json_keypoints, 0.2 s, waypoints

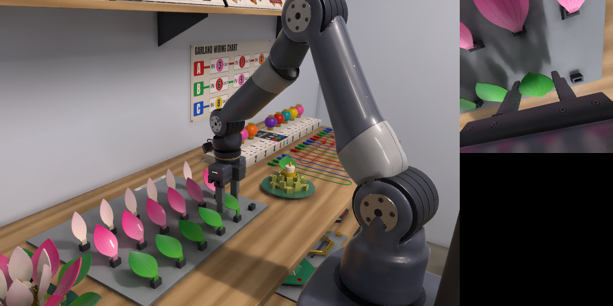R 472 -99 50, -5 0 -100, 2 -100 0, 55. Base. Camera -26 664 525, 51 -79 -34, -83 -56 4
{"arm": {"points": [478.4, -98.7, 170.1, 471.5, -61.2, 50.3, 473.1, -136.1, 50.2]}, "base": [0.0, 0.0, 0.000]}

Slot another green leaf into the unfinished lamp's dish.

{"arm": {"points": [480.0, -107.2, 189.2, 473.1, -72.3, 69.4, 474.6, -142.2, 69.3]}}
